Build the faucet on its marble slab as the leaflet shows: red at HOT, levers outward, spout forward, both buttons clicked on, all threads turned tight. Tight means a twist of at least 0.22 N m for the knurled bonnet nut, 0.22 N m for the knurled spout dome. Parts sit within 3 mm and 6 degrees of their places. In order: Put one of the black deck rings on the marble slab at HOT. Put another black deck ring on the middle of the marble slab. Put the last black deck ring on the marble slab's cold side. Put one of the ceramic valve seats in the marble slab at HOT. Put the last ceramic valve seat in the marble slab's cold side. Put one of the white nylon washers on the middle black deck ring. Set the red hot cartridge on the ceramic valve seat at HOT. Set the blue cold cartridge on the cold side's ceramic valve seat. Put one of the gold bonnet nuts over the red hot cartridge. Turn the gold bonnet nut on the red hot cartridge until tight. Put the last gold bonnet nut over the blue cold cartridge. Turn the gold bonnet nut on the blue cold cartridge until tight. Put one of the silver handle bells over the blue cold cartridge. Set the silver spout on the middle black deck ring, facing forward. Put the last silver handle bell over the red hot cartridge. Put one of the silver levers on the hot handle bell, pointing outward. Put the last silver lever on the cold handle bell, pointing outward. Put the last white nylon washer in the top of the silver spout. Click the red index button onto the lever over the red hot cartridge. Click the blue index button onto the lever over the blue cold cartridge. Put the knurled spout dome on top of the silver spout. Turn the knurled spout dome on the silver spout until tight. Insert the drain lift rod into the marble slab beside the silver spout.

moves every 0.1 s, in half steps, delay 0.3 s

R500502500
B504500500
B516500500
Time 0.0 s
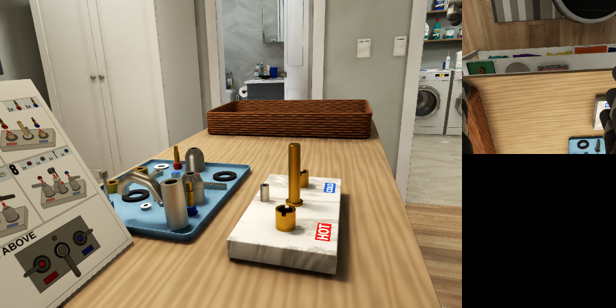C516 R627482437500600500456500410152t500408676i530590678m500590678r470590678e660375352

B531500500
B543500500
B552500500
B555500500
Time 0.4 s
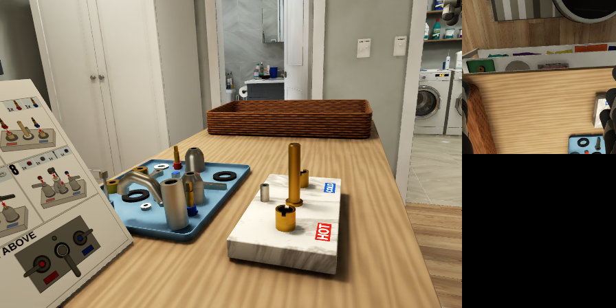C516 R624481439500600500456500410152t500408676i530590678m500590678r470590678e657375354

B554500500
B549500501
B539500501
B525500500
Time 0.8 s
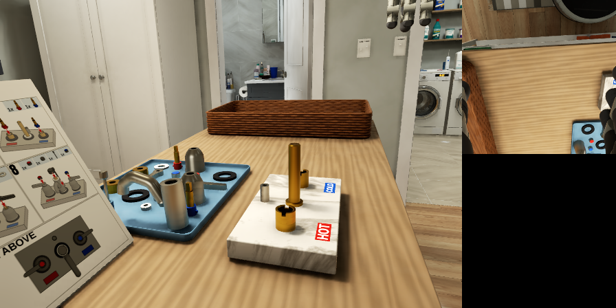C516 R598484451501600499457500410152t500408676i530590678m500590678r470590678e638375363

hold
hold
hold
hold
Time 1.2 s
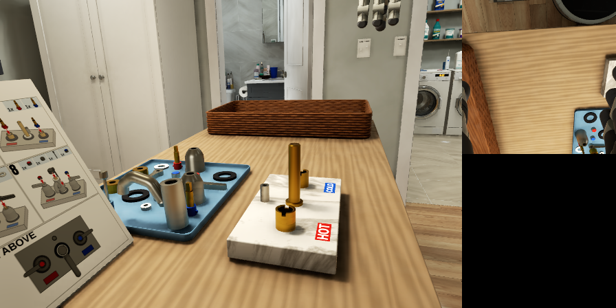C516 R589482456500600500456500410152t500408676i530590678m500590678r470590678e621374366

R502506498
R500518498e501524526
R504532497e501542526
R506544497e501550528
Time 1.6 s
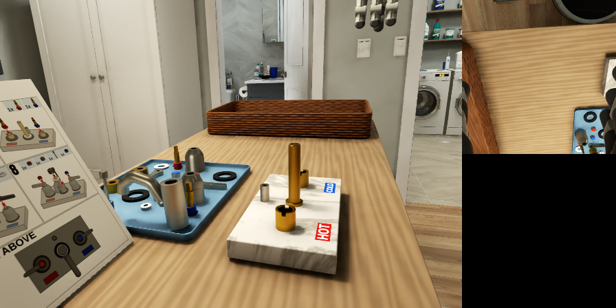C516 R589482456500600500456500410152t500408676i530590678m500590678r470590678e621374367

R502552498e502550532
R502550498e501550530
R504542497e501548526
R504538497e500546524
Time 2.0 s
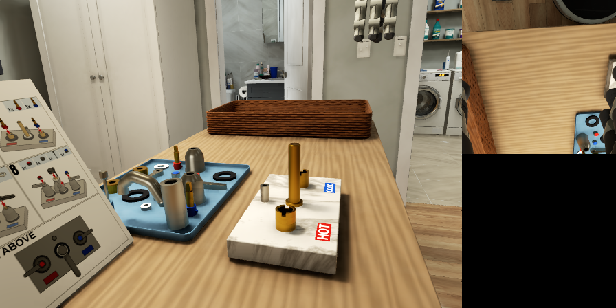C516 R588490456500600500456500410152t500408676i530590678m500590678r470590678e621380367

R504534499e500546524
R504526499e500546520
hold
hold
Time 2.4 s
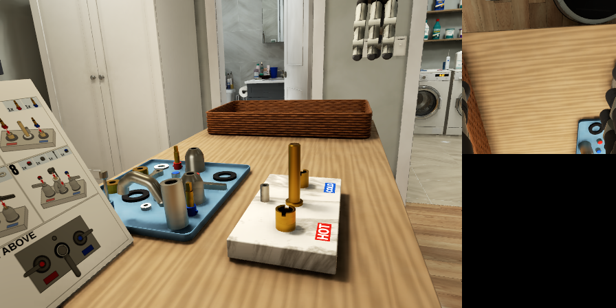C516 R588499456500600500456500410152t500408676i530590678m500590678r470590678e622390368

hold
hold
hold
hold
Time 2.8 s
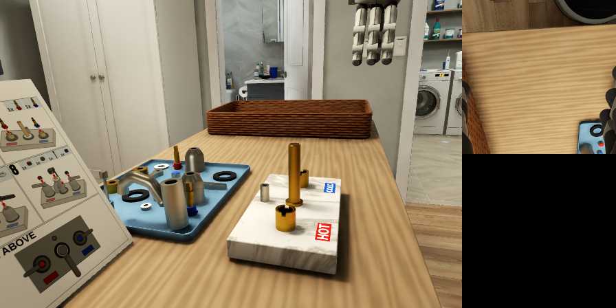C516 R588501456500600500456500410152t500408676i530590678m500590678r470590678e621394367

Ri500507497r500507497
Ri500517491r500517491
Ri500523487r500523487
Ri500522486r500522486
Ri500516489r500516489
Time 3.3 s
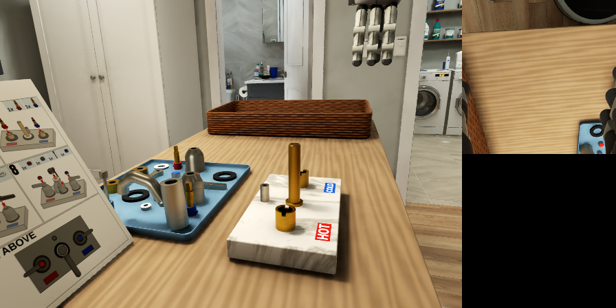C516 R588502456500600500456500410152t500408676i530594677m500590678r470594677e621394367

Ri500511492r500511492
Ri500507494r500507494
hold
R499502496t500505500m500495500
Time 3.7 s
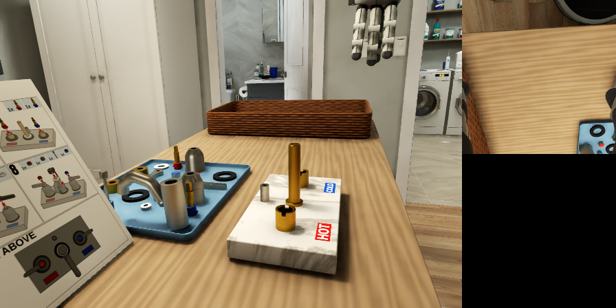C516 R588502456500600500456500410152t500407676i530617663m500590678r470617663e621394367

R481508493500496500500t500512500m500488500
R461514489500492500500t500511500m500489500
R453518486500490500500t500510499m500490499
R455520486500492500500t500508499m500490499
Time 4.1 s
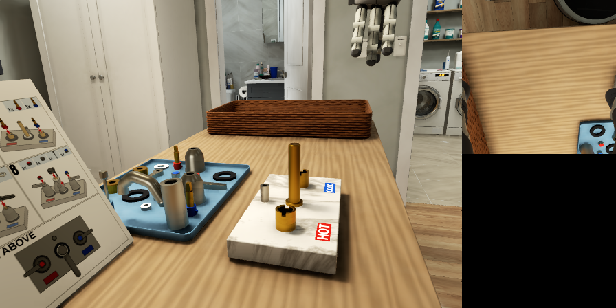C516 R587502456500600500457500410152t500411676i530624657m500587679r470624657e621394367

R457520487500492502500t500507500m500489500
R457522489500492502500t500507500m500488500
R457522487500492500500t500507500m500488500
R455522488500490500500t500507500m500488500
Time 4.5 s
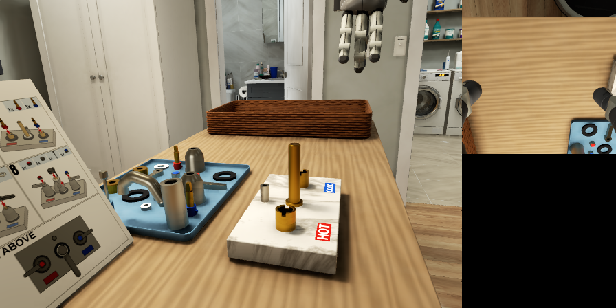C516 R577506453501600500463500407125t500423676i530624657m500571678r470624657e620395370

R455522488500490502500t500508499m500488500
R457520487502492502500t500508500m500488500
R457522487500492502500t500509500m500488495
R457522487500492502500t500509500m500488489
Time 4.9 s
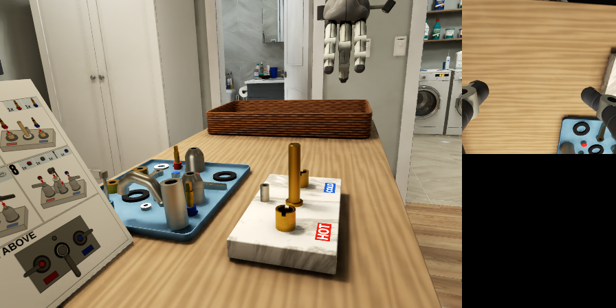C516 R567510451501600499468500405105t500430676i530624657m500559678r470624657e618397374

R457522489500492500500t500510500m500494493
R457520487500490500500t500510500m500497494
R457522487500490502500t500510499
R457522489500492502500t500511492
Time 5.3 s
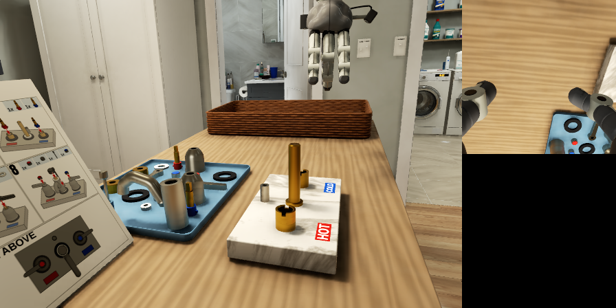C516 R557515449500600500474500403079t500439676i530624657m500542673r470624657e616398379

R457522487500492502500t500510491m500499499
R455522488502492502500t500504501i500498502m500493498r500498502
R457520487500492500500t500500499i500501500m500501500r500501500
R457520487500492500500t500503496i500501500m500499500r500501500
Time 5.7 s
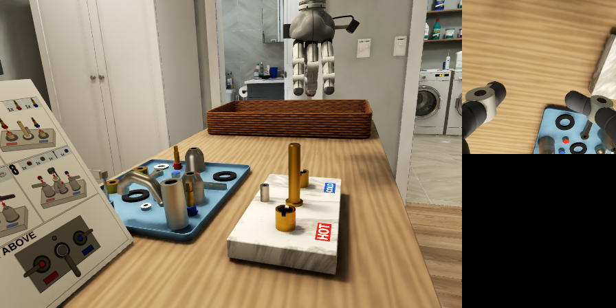C516 R547520447500600500481500402064t500452674i530624657m500539667r470624657e613401385

R457522489500492502500t500506496i500496503m500495499r500496503
R456522490500490502500t500501496i500499501m500502500r500499501
R457522489500492502500t500499497i500502498r500502498
R457522487500492502500i500505496m500505501r500505496e459540546
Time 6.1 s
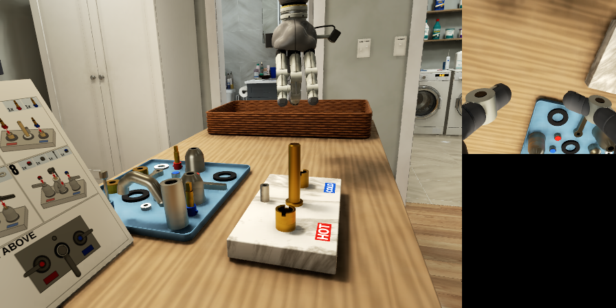C516 R536525444501600500487500401056t500457670i530625656m500537666r470625656e608405390

R457522487500490502500
R457522487500492502500
R455522488500492500500
R455522488500492500500
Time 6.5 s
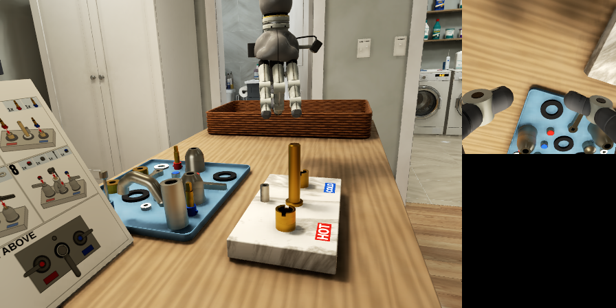C516 R525530442500600500494500400055t500460665i530623658m500538666r470623658e602409396

R457520489502492502500
R457520489502492502500
R457522487500492502500
R455522488500492502500
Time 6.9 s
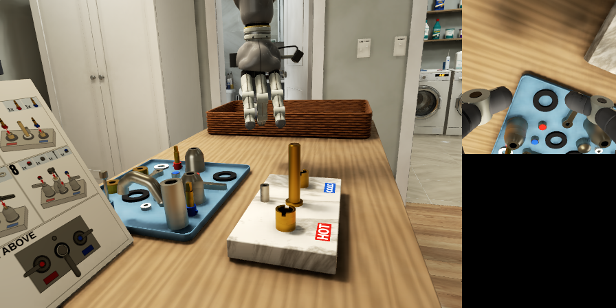C516 R515535440501600499500499400057t500459665i530625657m500539667r470625657e595414401

R457522487500490502500
R457520487500490502500
R459520489500492500500
R466518490500494500500
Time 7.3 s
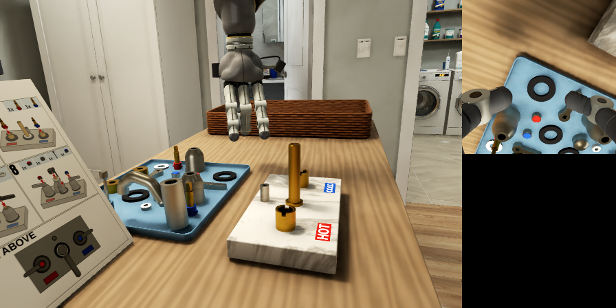C516 R505539437500600500506500400057t500459665i530625657m500539667r470625657e588419403

R481510495
hold
hold
R504500497
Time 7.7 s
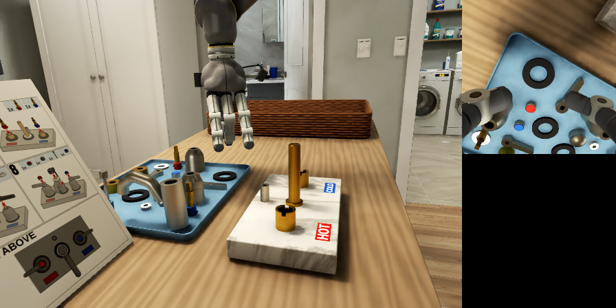C516 R495544435501600499513499401057t500459665i530625657m500539667r470625657e580425405

hold
hold
hold
R506500497
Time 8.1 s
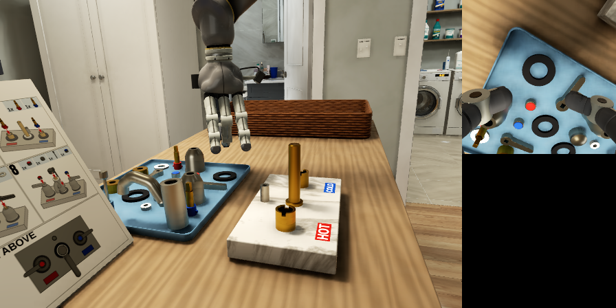C516 R494544435500600500513500401057t500459665i530625657m500539667r470625657e580426405

hold
hold
R502500500
hold
R502514500
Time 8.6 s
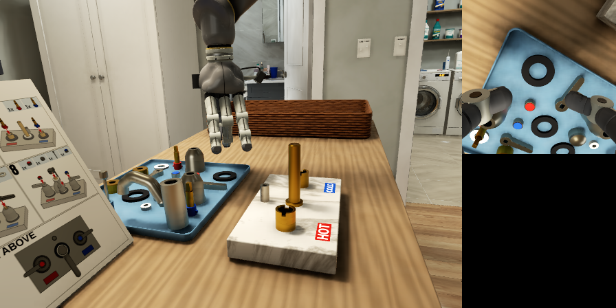C516 R495544435500600500513500401057t500459665i530625657m500539667r470625657e580425405

R500534498
R500548498
R502554498
R504550499
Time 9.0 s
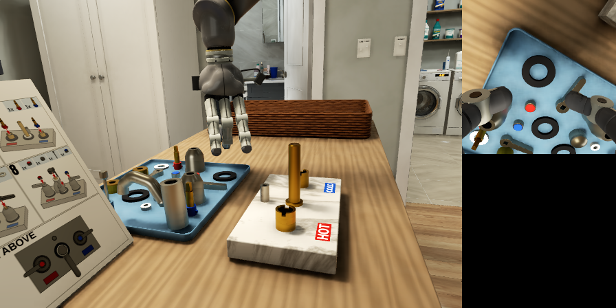C516 R494546435500600500513500401057t500459665i530625657m500539667r470625657e580426406

R504542499
R502526498
R502510498
hold
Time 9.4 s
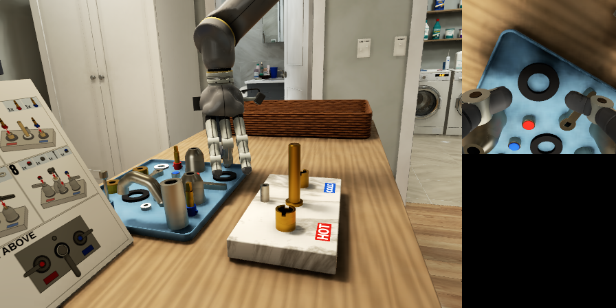C516 R494557435500600499513499401057t500459665i530625657m500539667r470625657e577431409

hold
R502502498500502502500
R502510498502506502500
R500518498502510500500
R500524498500508500500
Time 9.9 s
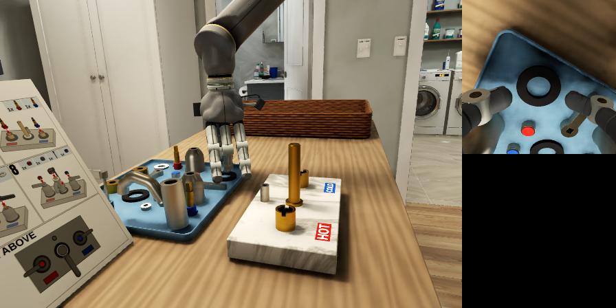C516 R494560435500600500513500401057t500459665i530625657m500539667r470625657e576433409

R502524500
R504518499
R502512500
R502508498
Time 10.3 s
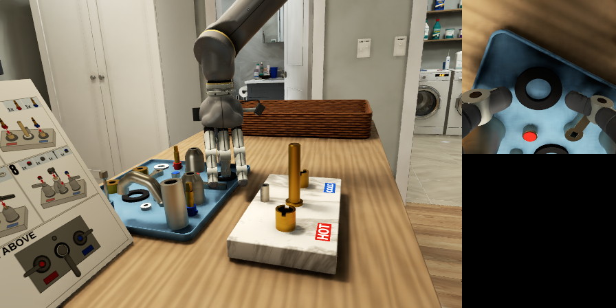C516 R493563435500600500507500400057t500459665i530625657m500539667r470625657e574434410

hold
hold
Rt500505495m500495494
R502504498t500505494
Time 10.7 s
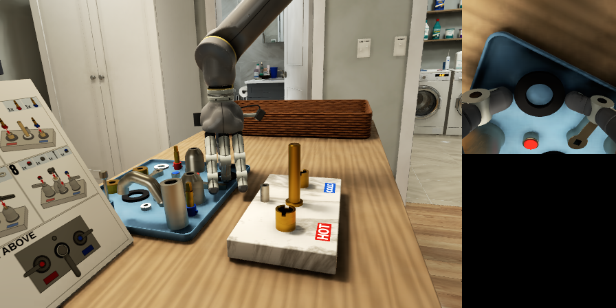C516 R494565435500600501507501400056t500459664i530625657m500539666r470625657e573436410

Rm500495495
Rm500496498
Rt500501499m500496500
Rt500501500m500495500
Rt500499504i500499501m500497499r500499501
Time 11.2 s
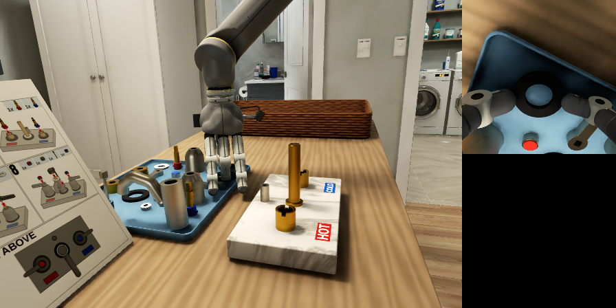C516 R493566435500600500507500400046t500464659i530625657m500534661r470625657e573436410

Rt500501503i500495505m500494497r500495505
R504502499t500502502i500493506m500495497r500493506
R504504499t500505497i500491507m500495498r500491507
Ri500493506m500495499r500493506
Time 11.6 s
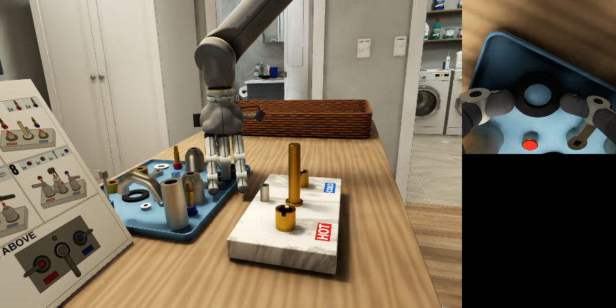C516 R493566435500600500507500400046t500463659i530625657m500532661r470625657e573436410

Rt500504497i500496503r500496503
hold
hold
Ri500499501r500497502
